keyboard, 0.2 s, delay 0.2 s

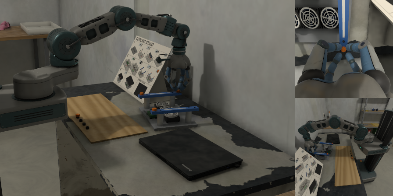R 146 534 1766, 0 100 0, 50 0 87, 23, tips 0 -22 156, 21 0 156, 0 20 156, -21 0 156. Base. Camera 641, 0 32 95, 100 -1 0

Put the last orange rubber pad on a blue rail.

> a51 r3 s16 q1 z7 ring -1 0 0
